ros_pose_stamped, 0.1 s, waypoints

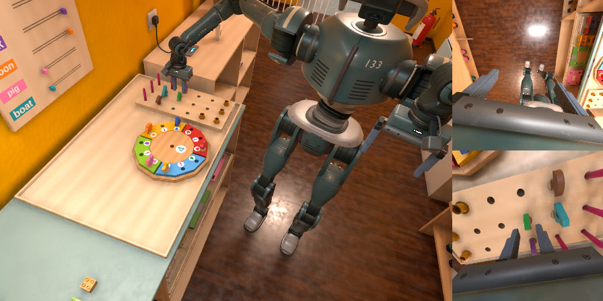R 129 -626 95, -1 0 -100, 25 -97 0, 32. L 358 201 438, 0 0 -100, 0 -100 0, 110. Base. Camera 950 80 911, -59 -31 -75, -55 83 10
right_pose: {position: {x: 0.1294, y: -0.6257, z: 0.0953}, orientation: {x: 0.992, y: 0.126, z: -0.003, w: 0.001}}
right_gripper: {position: 0.0321}
left_pose: {position: {x: 0.3576, y: 0.2010, z: 0.4380}, orientation: {x: 1.000, y: 0.000, z: 0.001, w: 0.001}}
left_gripper: {position: 0.1100}
base: {forward: 0.0000, left: 0.0000, turn_left: 0.000}

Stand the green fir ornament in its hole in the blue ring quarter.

right_pose: {position: {x: 0.1285, y: -0.6260, z: 0.0663}, orientation: {x: 0.992, y: 0.129, z: 0.000, w: -0.001}}
left_pose: {position: {x: 0.3576, y: 0.2013, z: 0.4373}, orientation: {x: 1.000, y: 0.000, z: 0.000, w: 0.000}}
base: {forward: 0.0005, left: 0.0000, turn_left: 0.000}
